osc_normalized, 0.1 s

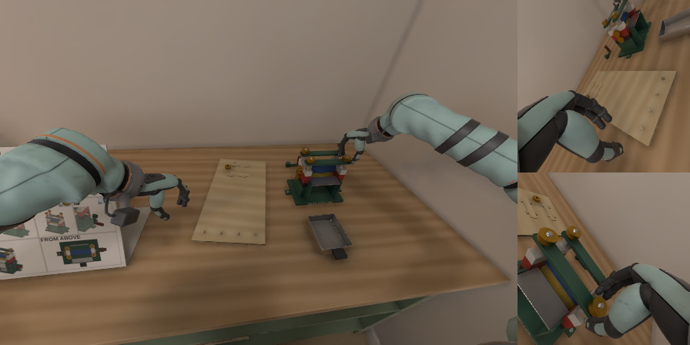R 550 -420 177, 0 -1 -100, 100 6 0, 32, tips 10 17 104, 20 60 105, 5 64 106. L 459 85 162, 0 0 -100, -76 65 0, 30, tips 12 -18 105, 20 -61 105, 5 -61 105. Base. Camera 174 -24 475, 75 -22 -63, -24 -97 4

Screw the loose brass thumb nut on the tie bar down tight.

[-0.002, -0.002, -0.005, 0.000, 0.000, 0.263, 0.12, 0.000, 0.000, 0.000, 0.000, 0.000, 0.000, 0.000, -0.009, 0.000, 0.000, 0.000, 0.000, 0.000, 0.000, 0.000, 0.26, 0.000, 0.000, 0.000, 0.000, 0.000, 0.000, 0.000, 0.000, 0.000, 0.000, 0.000, 0.000]
